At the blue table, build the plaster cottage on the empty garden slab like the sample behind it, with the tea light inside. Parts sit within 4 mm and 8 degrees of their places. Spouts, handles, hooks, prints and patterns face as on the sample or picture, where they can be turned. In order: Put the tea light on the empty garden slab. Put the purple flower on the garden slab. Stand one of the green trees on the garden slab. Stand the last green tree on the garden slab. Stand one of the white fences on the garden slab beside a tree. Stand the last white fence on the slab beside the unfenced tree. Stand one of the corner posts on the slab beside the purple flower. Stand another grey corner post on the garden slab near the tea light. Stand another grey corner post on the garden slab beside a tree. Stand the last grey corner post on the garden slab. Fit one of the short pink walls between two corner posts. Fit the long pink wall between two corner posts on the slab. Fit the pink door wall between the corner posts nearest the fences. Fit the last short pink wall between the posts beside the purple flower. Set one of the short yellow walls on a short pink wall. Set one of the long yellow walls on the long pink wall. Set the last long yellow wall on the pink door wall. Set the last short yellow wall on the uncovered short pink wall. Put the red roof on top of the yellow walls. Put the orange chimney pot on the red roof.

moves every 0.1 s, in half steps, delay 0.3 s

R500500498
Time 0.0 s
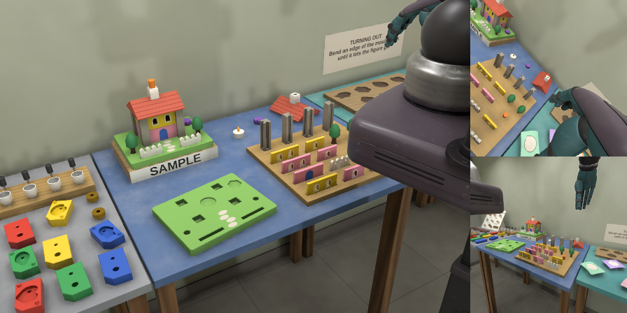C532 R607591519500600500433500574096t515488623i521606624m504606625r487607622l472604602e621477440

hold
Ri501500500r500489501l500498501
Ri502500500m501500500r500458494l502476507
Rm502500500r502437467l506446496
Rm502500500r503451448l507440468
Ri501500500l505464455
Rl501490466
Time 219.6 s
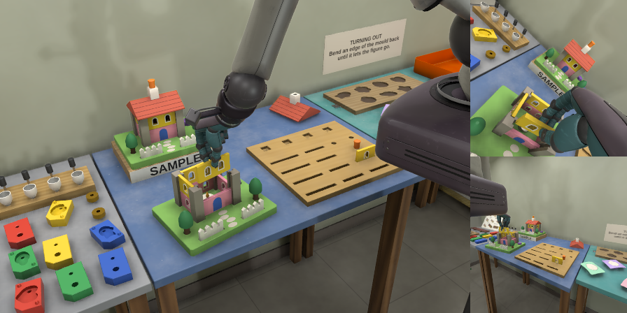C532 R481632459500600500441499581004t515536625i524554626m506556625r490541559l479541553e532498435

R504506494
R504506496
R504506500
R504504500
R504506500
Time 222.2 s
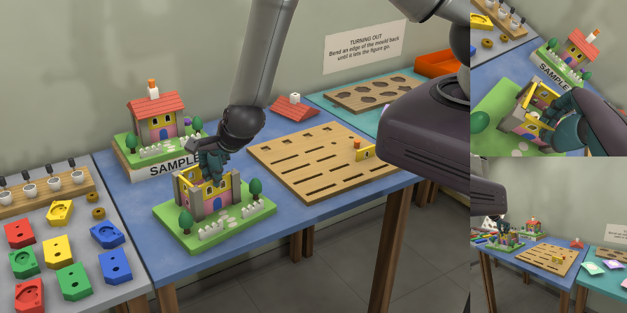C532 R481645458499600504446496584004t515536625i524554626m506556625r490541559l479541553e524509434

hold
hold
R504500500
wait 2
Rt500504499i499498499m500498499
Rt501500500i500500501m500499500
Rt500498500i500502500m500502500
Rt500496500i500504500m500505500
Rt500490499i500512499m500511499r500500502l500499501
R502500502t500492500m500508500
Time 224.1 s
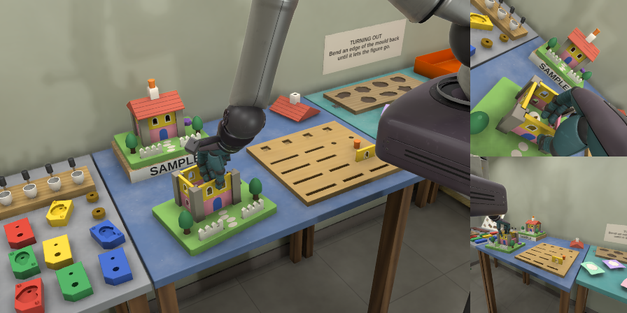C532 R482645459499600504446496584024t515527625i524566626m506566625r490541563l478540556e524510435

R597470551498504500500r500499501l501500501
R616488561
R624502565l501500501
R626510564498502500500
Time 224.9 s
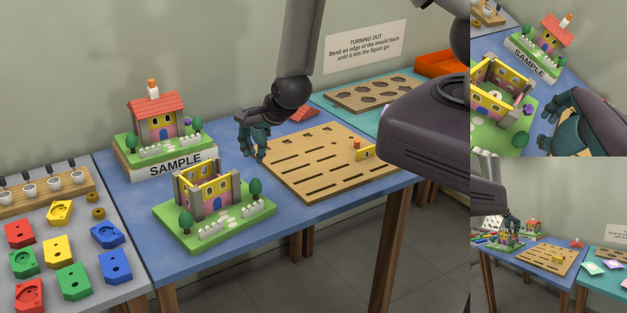C532 R508637473500600503448497585024t515527625i524566626m506566625r490540566l479540560e535499447

R626520562
R626520562498504500500
R628520564
R628522564498504500500
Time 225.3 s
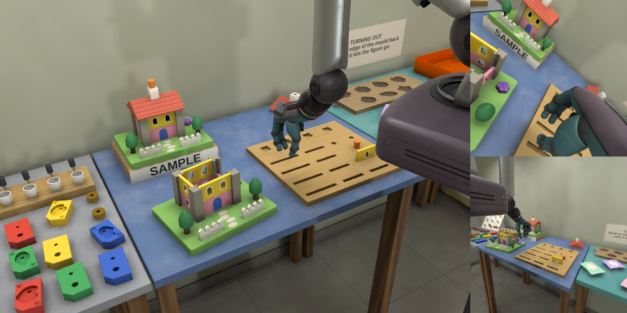C532 R529641484500600502450498586024t515527625i524566626m506566625r490540566l479540560e543502464

R628522564e602526583
R626522562
R624522563500502500500
R620524561498504500500
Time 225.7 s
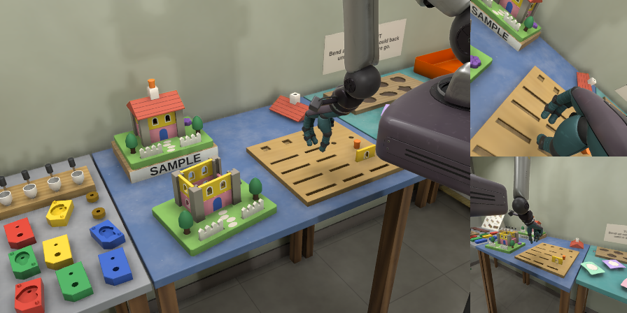C532 R550644495500600501451499587024t515527625i524566626m506566625r490540566l479540560e556506479

R614528557
R606534553
R587542544500502500500
R563548532
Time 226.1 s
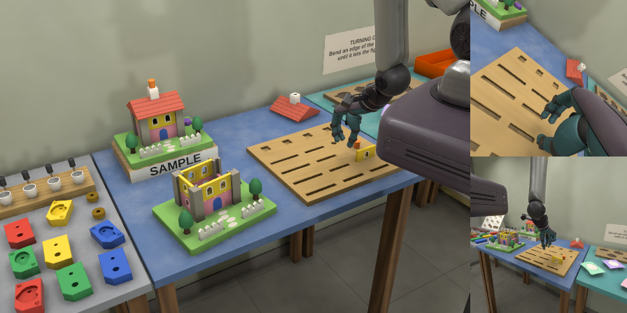C532 R570648505500600501453499588024t515527625i524566626m506566625r490540566l479540560e574510490

R537548519
R518542507
R506528500
R502514498
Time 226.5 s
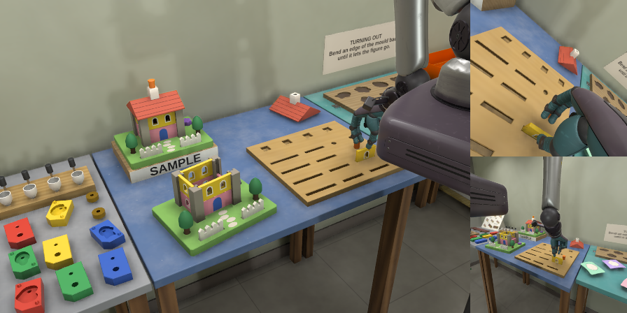C532 R583655512500600500454500589024t515527625i524566626m506566625r490540566l479540560e587516497

hold
hold
hold
hold
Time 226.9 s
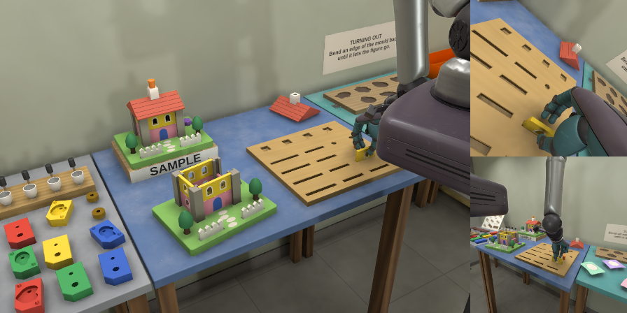C532 R585660513500600500454500589024t515527625i524566626m506566625r490540566l479540560e588522500

hold
R500498496
R498498496
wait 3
Rt500506500i500493500m500495500
hold
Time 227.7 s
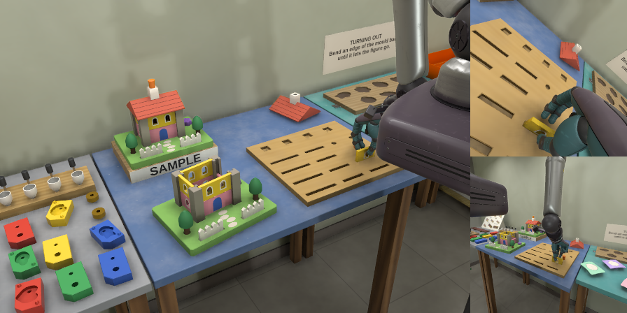C532 R584660513500600500454500589024t515527625i524566626m506566625r490540566l479540560e588523500

Rt500506500i500493500m500495500
Rt500505500i500493500m500495500
Rt500505500i500493500m500495500
Rt500505500i499493499m500495500
Rt500501500i499497499m500495500
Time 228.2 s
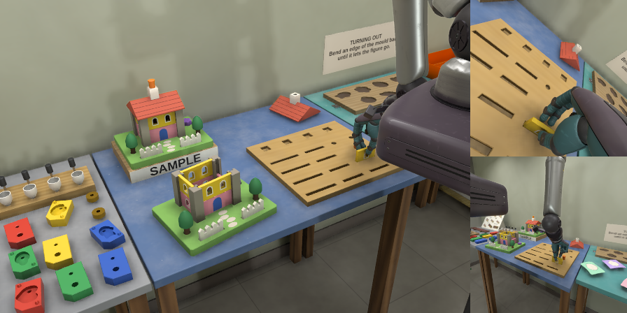C532 R584660513500600500454500589012t515533625i524559626m506561625r490540566l479540560e588523500

Rm500495500
Rt501506498i499496499m500499499
Rt501511497i499494498m500499498r500501498l500500498
Rr500500497
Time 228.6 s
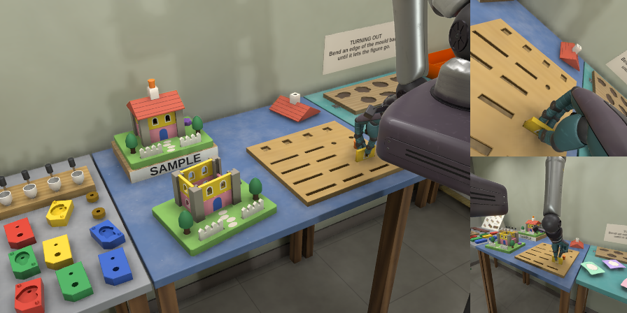C532 R584660513500600500454499589005t515535625i524555626m506556626r490540566l479540560e588523500

R502492498r500500497l500500497
R500482498m500497499r500500497
R494466496500496500500t500508498r500500497l500500498
R486454492500492500500l500500498
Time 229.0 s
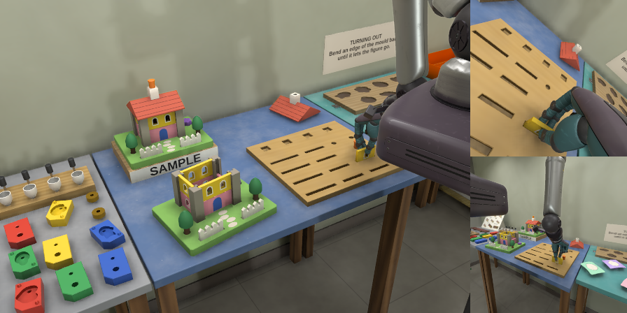C532 R584660513500600500454500589004t515536625i524554626m506555625r490540564l479540558e588523500

R466448485500482500500
R443448476500472500500t502509497r499501499l500501498
R423454468500462500500
R413460464500456500500
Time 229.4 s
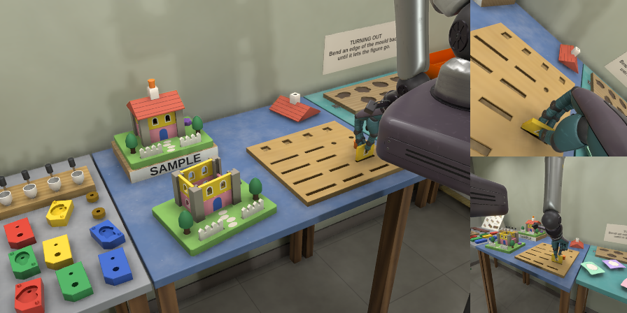C532 R584657513500600500453500588004t514536625i524554626m506555626r490540561l479540556e587518498

R407466461500454500500
R407468461500452500500
R407470461500452500500
R407472461500452500500
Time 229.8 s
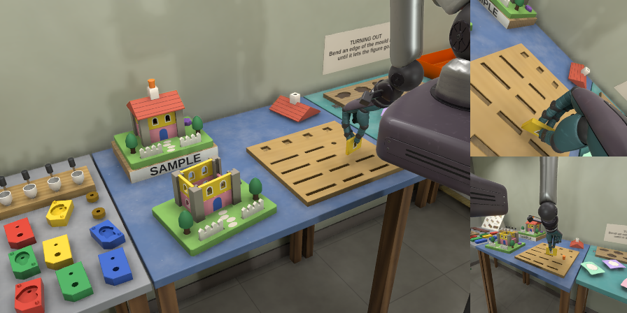C532 R572648508500600500437500577003t514536625i524553626m506555626r490541560l478541554e583510493

R407474461500452500500
R407474463500452502500
R407472463500452502500
R407472463500454502500
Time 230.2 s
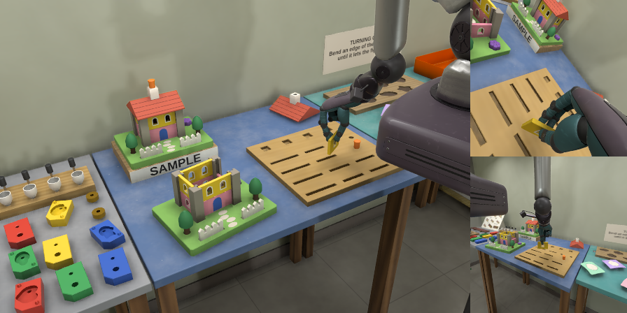C532 R557643502500600501418500557003t514536625i524553626m506555626r490541560l478541553e577504488

R407472461500454500500
R405474461500454500500
R407474461500452500500
R407474463500452500500
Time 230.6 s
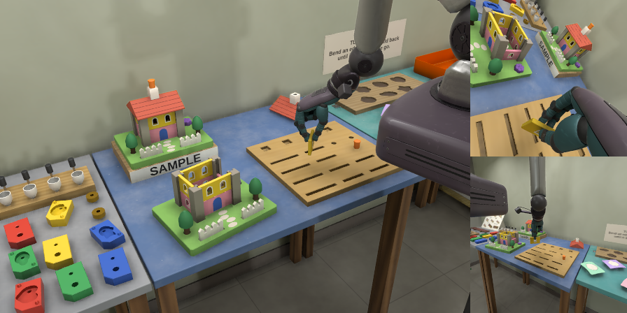C532 R541639496500600501406500533003t514536625i524553626m506555626r490541560l478541553e573500483

R407472463500452500500
R407472463500452500500
R407472461498452502500
R407474461498452500500
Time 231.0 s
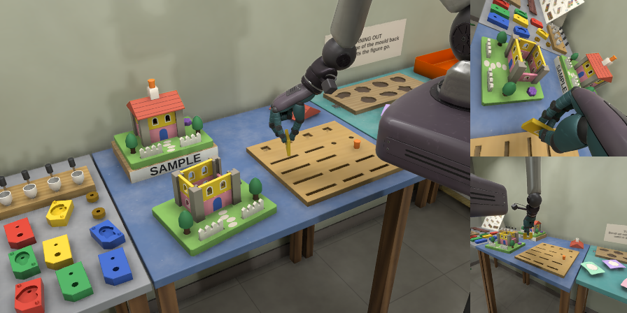C532 R525635490500600501400500506003t514536625i524553626m506555626r490541560l478541553e571498481

R407476461500452500500
R409478461500454500500
R409482461500454500500
R415490462500456500500
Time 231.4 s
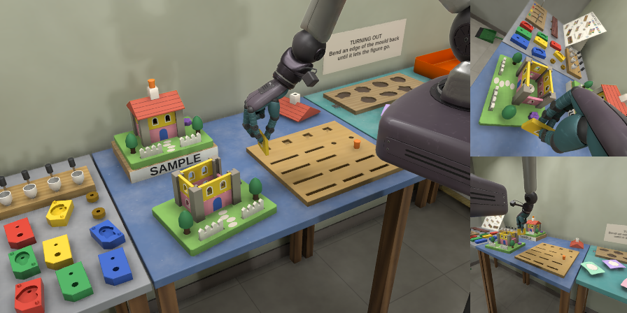C532 R509631484500600500402500479003t514536625i524553626m506555626r490541560l478541553e565498477

R425504468500462500500
R441516476500470500500
R466522485500480502500
R484522492
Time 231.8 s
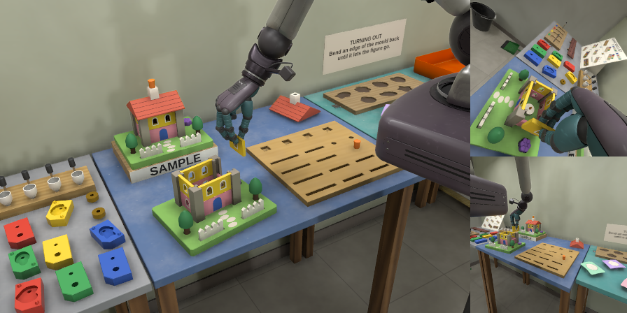C532 R495628478500600500410500457003t514536625i524553626m506555626r490541560l478541553e553499470

R498516498t503509498i499496499m500496498r500501499
hold
hold
hold
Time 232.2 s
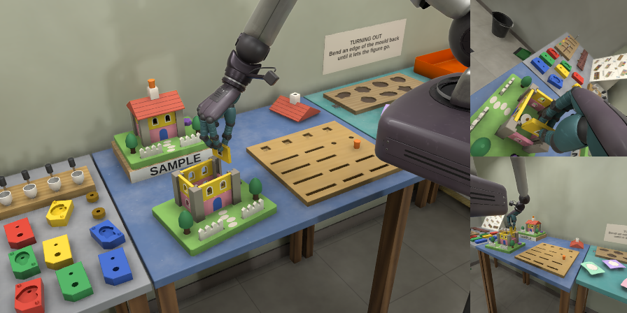C532 R486630474500600500418500442003t514536625i524553626m506555626r490541560l478541553e546504469

hold
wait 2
R504498500
hold
hold
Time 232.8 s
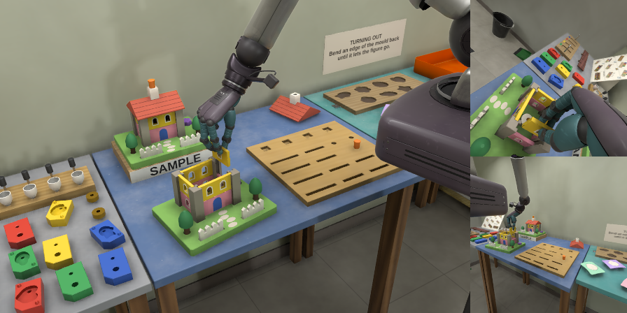C532 R486632474499600500419499442003t516536625i525554626m507555625r490542559l478541553e545505469

R508500500496504500500
R512502500494506502500
R512504500494506502500
R510504500
R506506500t501508498i499494498
R504506500
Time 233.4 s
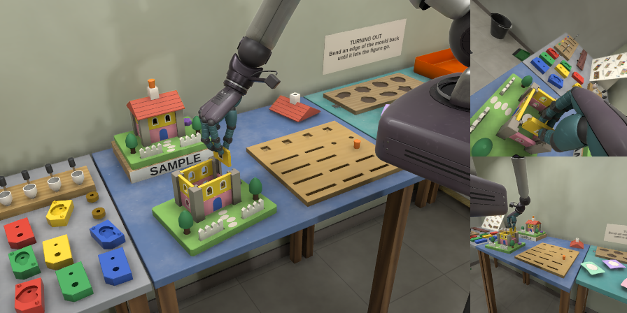C532 R486632474499600498418498443003t516536625i525554626m507555625r490542559l478541553e546505470

R502506500
R502504500
R502504500
R502506500
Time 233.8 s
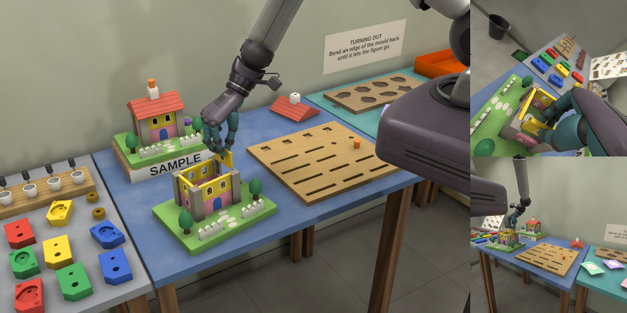C532 R487634474498600497417497444003t515536625i525554626m507555625r490542559l478541553e547506472

R502506500
R502506500
hold
R504502500
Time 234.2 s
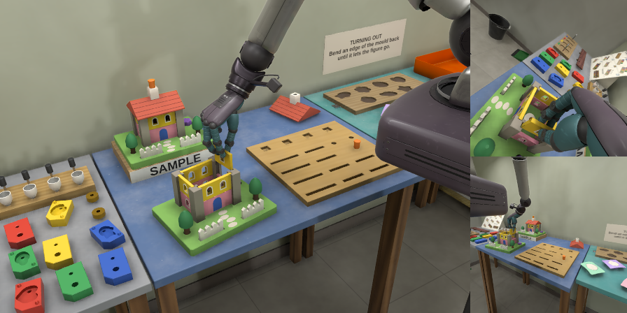C532 R487635474498600497417497444003t515536625i525554626m507555625r490542559l478541553e546507472

hold
hold
hold
R502506498
R502514498500502500500
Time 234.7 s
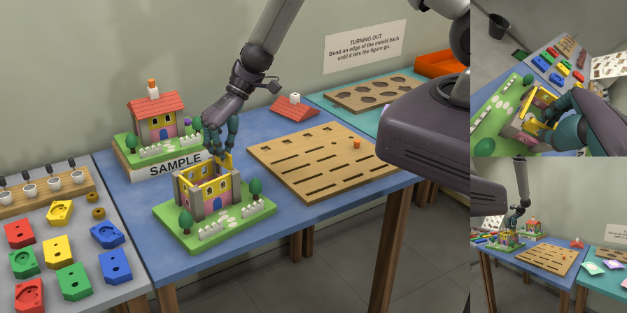C532 R487635474498600497417497444003t515536625i525554626m507555625r490542559l478541553e546508472

R500526498500502498500
R500534498
R500538498
R502536498e495530518
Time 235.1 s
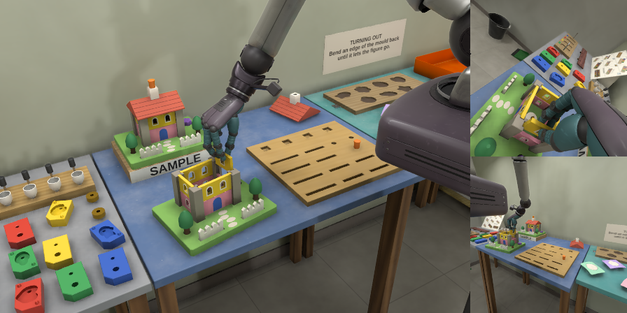C532 R487637474499600497417497445003t515536625i525554626m507555625r490542559l478541553e546509473

R502528500e498524516
R504520500
hold
R502504500
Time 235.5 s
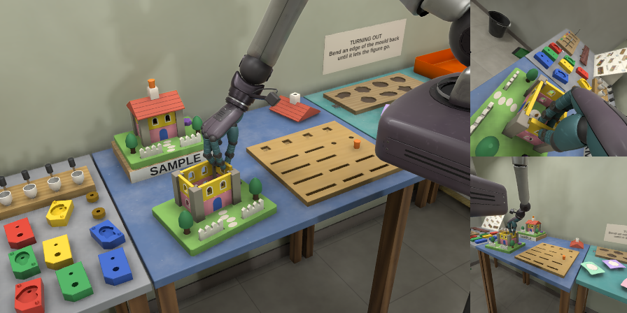C532 R487643474500600497416498445003t515536625i525554626m507555625r490542559l478541553e544513475

R502500500
hold
hold
Rt501505499i499498499m500498499
Rt501500500i500500501m500500501
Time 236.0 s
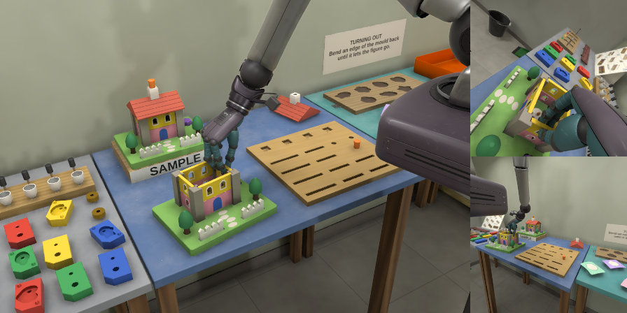C532 R487645474499600497416498445004t515535625i525554626m507555625r490542559l478541553e544516476

Rt500498500i500502500m500502500
Rt500496500i500504500m500504500
Rt500491499i500513499m500511499r500500502l500500501
Rt500481499i500521499m500521500l501498503
Rt500485499i499518499m500516500
Rt500492500r500500502l501499503
Rt500498500i499503500m499502500r500500502
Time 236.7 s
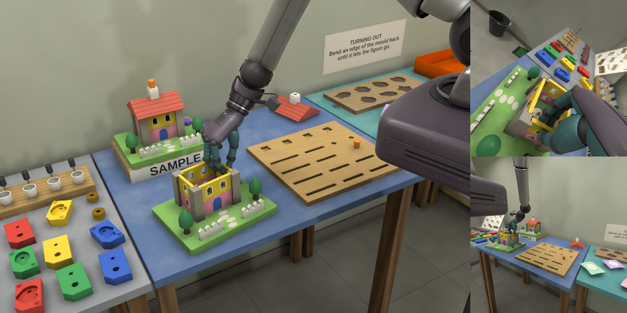C532 R487645474499600497416498445014t515531625i525559626m507561625r490542559l478541554e544516476

Rr500500502l500500502
Rr500500502l500500502
Rr500500502
R502494500
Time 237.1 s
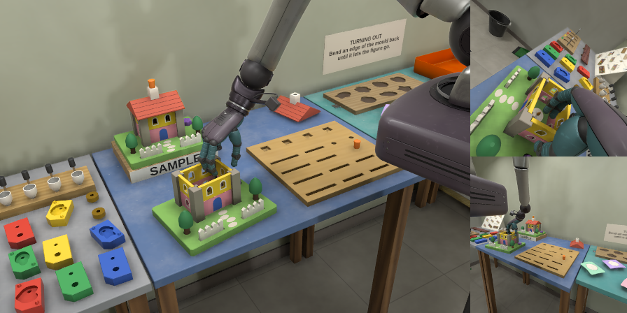C532 R487645474499600497416498445045t515516625i524577625m506576625r490541563l479539557e544516476

R502486500t500501500r500499501
R506470504502502500500r500499501
R510454514502506500500
R519446535500512500500
R534450563500522500500
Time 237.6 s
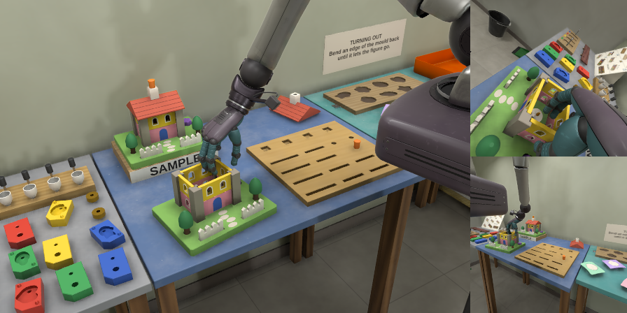C532 R487644474499600497416498445045t515517625i524577625m506576625r490541565l479539559e544515476

R547464593500530500500e545474519
R557480614500538500500e549488533
R562494624500542500500e547502539
R564504628500544500500e545510541
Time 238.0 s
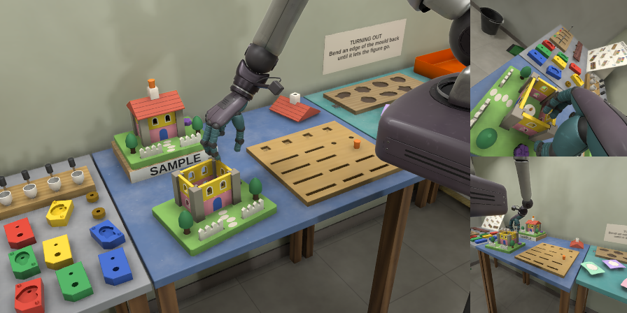C532 R490636481499600498412498452045t515517625i524577625m506576625r490541565l479539559e547509474

R564510628502544500500e541518541
R566512628502544500500e539522539
R566514628502544500500e535526537
R566514630502544500500e533528535
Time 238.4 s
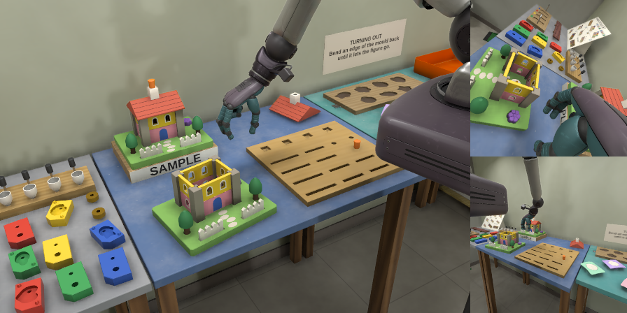C532 R500635501499600498403498474045t515517625i524577625m506576625r490541565l479539559e555508480

R564514628502544500500e529532535
R564514630502544498500e525534533
R564512628500544498500
R564512628500544500500
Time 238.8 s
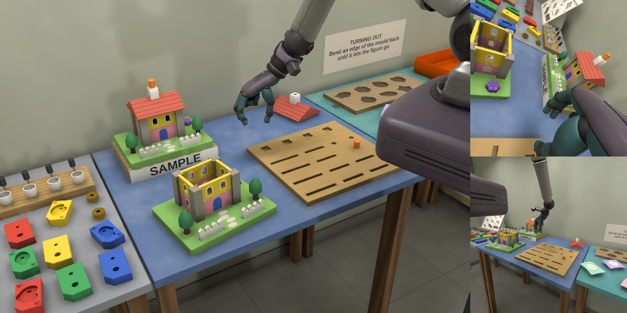C532 R510638523499600499400499499045t515517625i524577625m506576625r490541565l479539559e561511486

R562512628502544500500
R564514628502544500500
R562514628502544500500
R564514628502544500500e515560528
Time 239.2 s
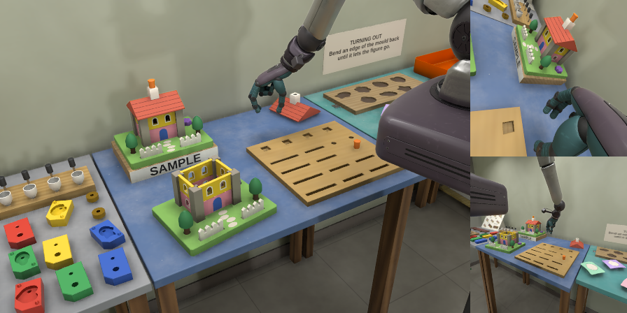C532 R520640544499600499403499524045t515517625i524577625m506576625r490541565l479539559e565517491

R562512626502544500500e511566526
R562512626502544498500e509574526
R559514622502542498500
R555514616502540498500
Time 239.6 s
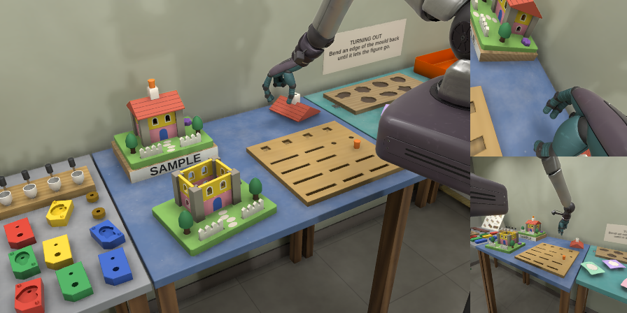C532 R531643566499600499412499548045t515517625i524577625m506576625r490541565l479539559e567526496

R551516603502536500500
R542516587502530500500
R532516563502522500500
R519514541502516500500
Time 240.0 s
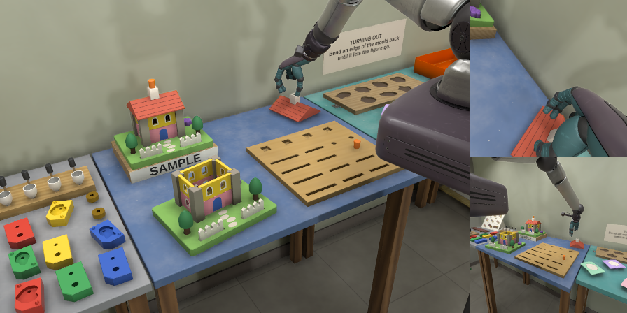C532 R540645586500600499426500567045t515517625i524577625m506576625r490541565l479539559e568539500

R511510522
hold
hold
hold
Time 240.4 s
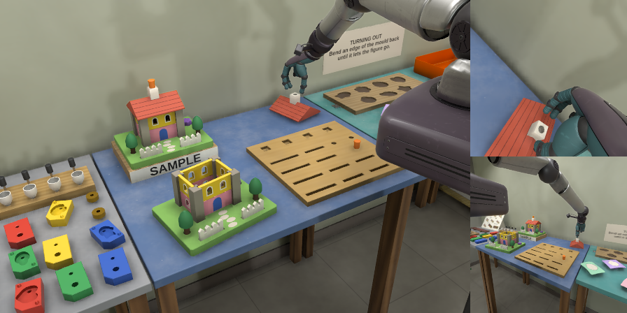C532 R545648597500600500435500576045t515517625i524577625m506576625r490541565l479539559e570552502

hold
hold
hold
R500498496
R498498494
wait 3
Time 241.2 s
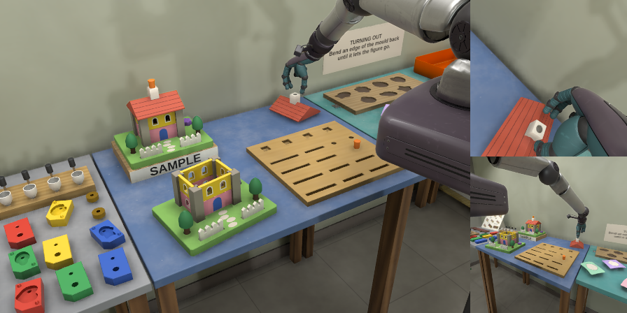C532 R546649598500600500436500577045t515517625i524577625m506576625r490541565l479539559e571554502

hold
R500504498
R500512498
R502526498
R502536498
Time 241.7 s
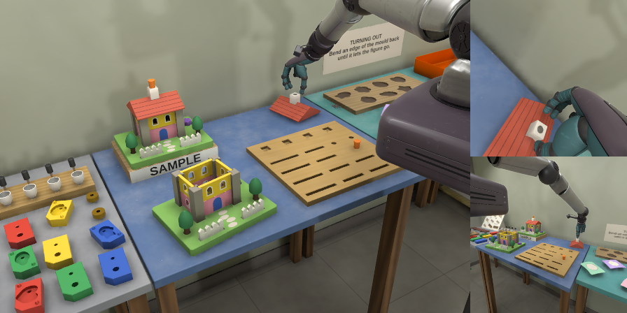C532 R546649598500600500436500577045t515517625i524577625m506576625r490541565l479539559e571553502

R502538498
R500528498500500500500
R500516498
hold
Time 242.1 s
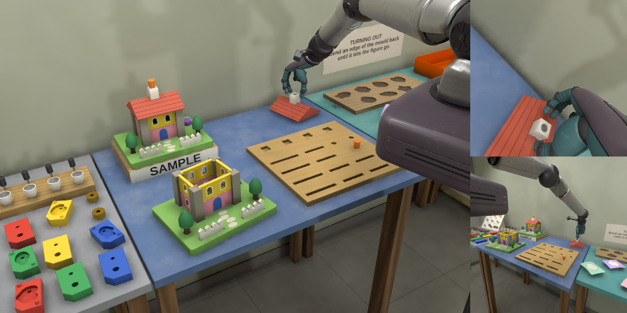C532 R546653598500600500436500577045t515517625i524577625m506576625r490541565l479539559e571557502

hold
hold
hold
Rt500506500i500495500m500495500
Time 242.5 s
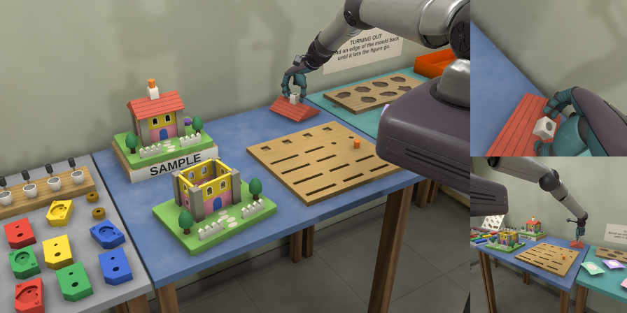C532 R545657598500600500436500577045t515517625i524577625m506576625r490541565l479539559e572561502

hold
Rt500505500i500495500m500495500
Rt500505500i500495500m500495500
Rt500505500i500495500m500495500
Rt500505500i500495500m500495500
Rt500505500i500495500m500495500
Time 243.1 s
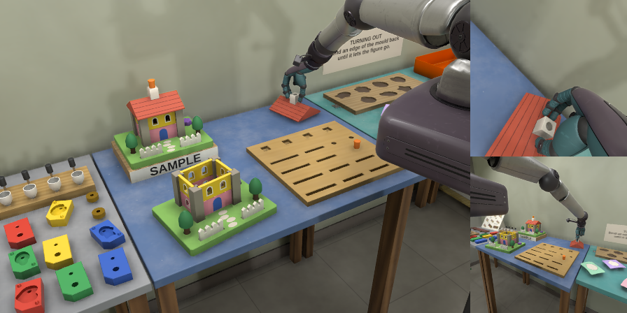C532 R545657598500600500436500577034t515522625i524572625m506572625r490541565l479539559e572561502

Rt500505500i500495500m500495500
Rt500500499i500497500m500499500
Rt501513496i499495498m500495497r500500499
Rt502525491i498490496m500489495r500500497l501501498
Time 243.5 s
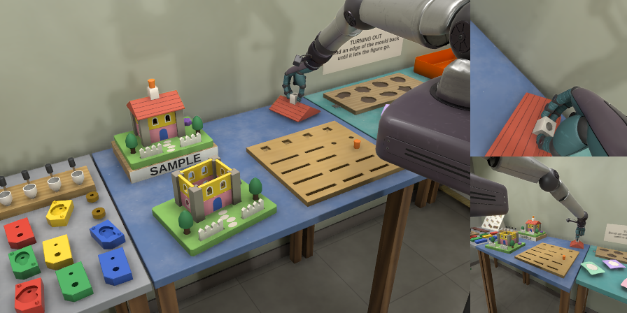C532 R545657598500600500436500577024t515527625i524566625m506566625r490541565l479539559e572561502

Rt503533486i497485494m499485493
R502492498t503532487i498485495r500500497l501500497
R502484498r500500497l500500498
R498470494500498500500l500500498
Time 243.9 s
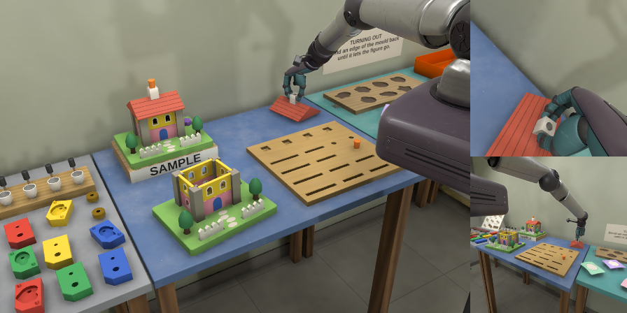C532 R545657598500600500436500577019t515530624i524564625m506564625r490541564l479539558e572562502

R494452484500496500500r500500497l500500498
R483440466500490500500
R472432443500482500500r500501497l500501498e476394489
R458436415500474500500e478382483
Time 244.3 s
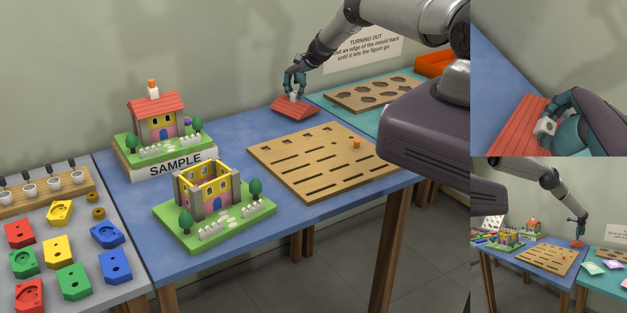C532 R545654598500600500436500576019t515530624i524564625m505564625r490540560l479540555e572560502

R447442395500468500500e483382478
R439452384500462500500r500501498l500501498e485394472
R435460378498460500500e485408470
R434466376498458500500e487420468
